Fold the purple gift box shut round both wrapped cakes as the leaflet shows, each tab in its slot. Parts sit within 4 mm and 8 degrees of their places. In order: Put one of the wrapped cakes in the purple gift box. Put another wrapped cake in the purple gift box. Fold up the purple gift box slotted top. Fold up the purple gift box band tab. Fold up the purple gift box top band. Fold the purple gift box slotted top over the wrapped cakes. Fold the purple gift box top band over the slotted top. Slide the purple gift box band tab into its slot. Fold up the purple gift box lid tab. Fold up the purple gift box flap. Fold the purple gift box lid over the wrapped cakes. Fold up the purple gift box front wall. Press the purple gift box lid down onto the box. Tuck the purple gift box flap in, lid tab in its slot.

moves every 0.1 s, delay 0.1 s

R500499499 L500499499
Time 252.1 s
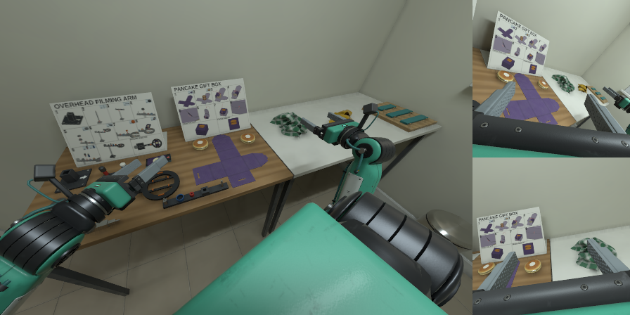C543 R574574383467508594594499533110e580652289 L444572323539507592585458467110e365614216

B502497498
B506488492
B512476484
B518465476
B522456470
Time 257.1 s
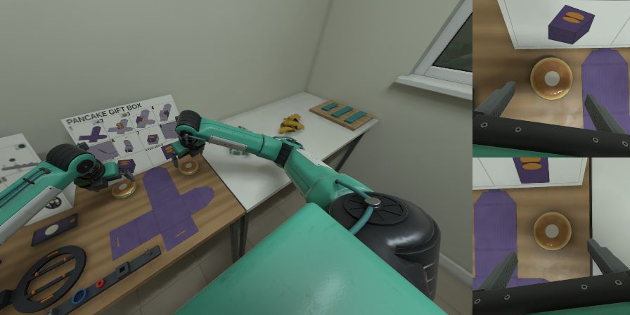C543 R448620373476593526572500570110e549600359 L383625342486593533592500540110e361588237

hold
R498508502 L499506502
R494524508 L498519506
R491535511 L497527509
R490538512 L496528510
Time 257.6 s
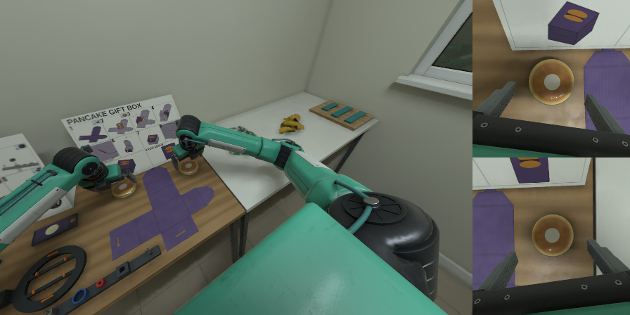C543 R446627375475593526572500570110e548602359 L382631344486593533592500540110e361590238

R491533510 L497523508
R494525507 L498517505
R496515503 L499510503
R498506501 L500503501
hold
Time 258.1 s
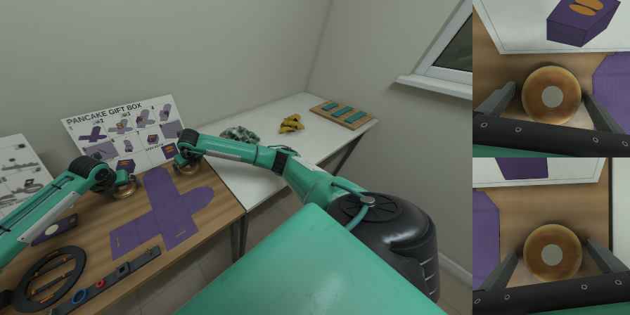C543 R442641379475593526572500570110e547607356 L381641348486593533592500540110e364594239

R501499499
hold
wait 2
R501498499 L501498499
hold
R501498499
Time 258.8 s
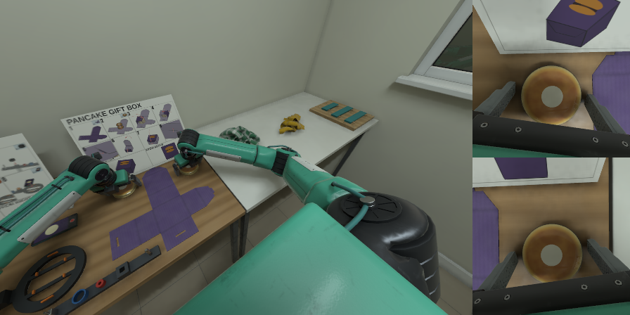C543 R442641379475593526572500570110e547607356 L381641348486593533592500540110e364594239

hold
hold
R500499499500500500476 L500499499500500500476
hold
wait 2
R501495498 L501497499
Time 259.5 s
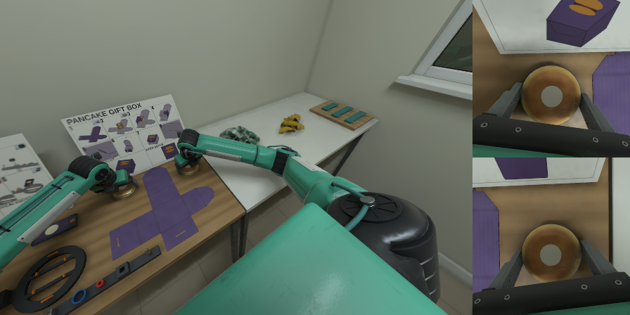C543 R442641379475593526572500570089e547607356 L381641348486593533592500540089e364594239

R500476495500500500496 L501490499500500500497
R500457489500499500500 L501482499
R499457474500496500500 L501478498
R498470459500493500500 L501478497
R496484450500491500500 L502479495
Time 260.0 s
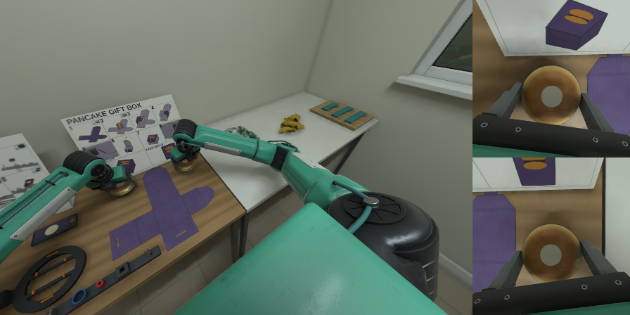C543 R442627373474593525570500572089e545602358 L381635347486593533592500540089e364592240

R496495445499491499500 L503480493
R496500444499491499500 L505482490
R495501444500491500500 L506484488
R496504445500491500500 L507486485
R496505446500491500500 L509489483
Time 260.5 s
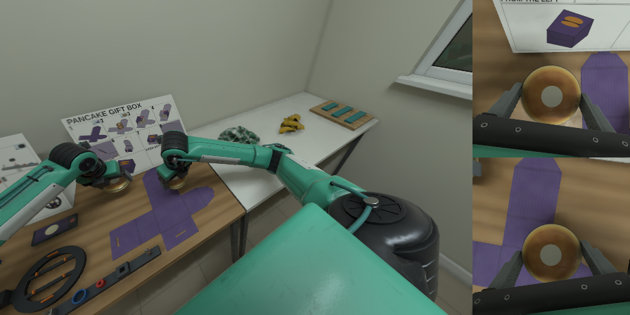C543 R440624344471594520557500582089e539605356 L383625344486593533592500540089e361588238

R497506453499491500500 L509492482
R498506462499492500500 L509495483
R499503478500495500500 L506497490
R500500493500498500500
hold
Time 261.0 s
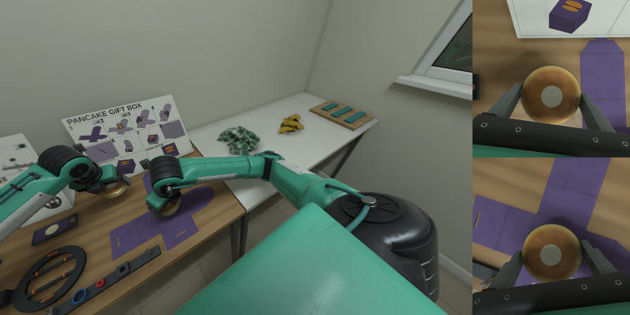C543 R438627323468594516544500590089e532610353 L387621336486593533592500540089e359588234

hold
R500511501
R499522501
R499525501 L501499499
R499523502
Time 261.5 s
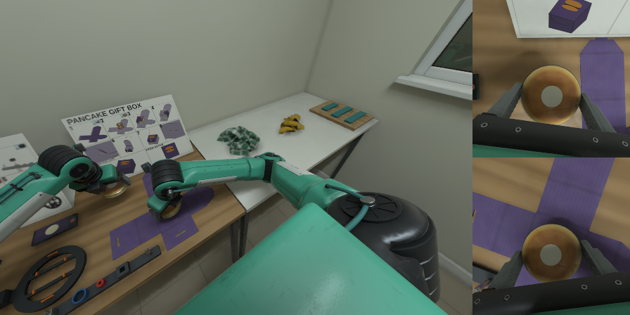C543 R437632323468594515544500590089e534612352 L387621336486593533592500540089e359588234

R499518501
R500512500500500500517
R501505500
R501501500
R501499499
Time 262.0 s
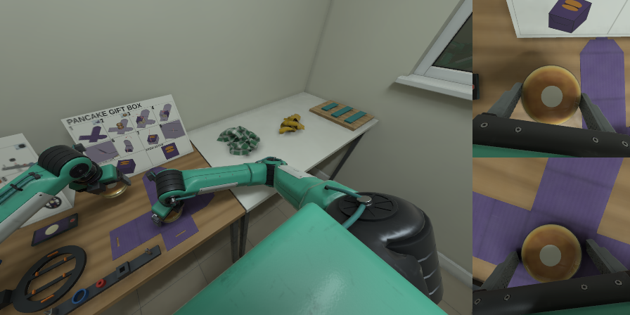C543 R437641324469594515544500590106e536615350 L387621336486593533592500540089e359588233

hold
hold
hold
R506483497
R513469497500501500491
R521475508497505498500
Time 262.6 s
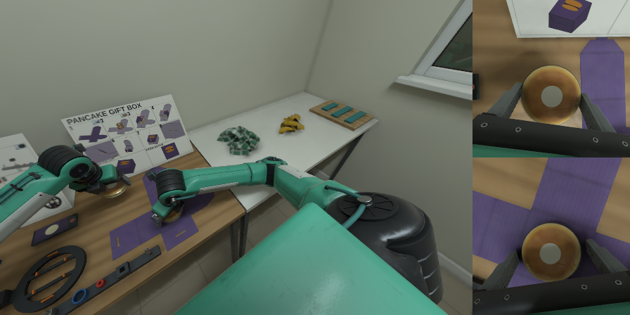C543 R438638323468594515544500590106e536614351 L387621336486593533592500540089e359588233

R527488521493510495460 L505498498
R530494527492512494500e526486510 L522498494500501501500
R531495527492512494460e528482512 L541498490500503501500
R531496526492513494467e528487508 L550497487500506500500
R532499525492513494460e528491504 L551497487500509500500
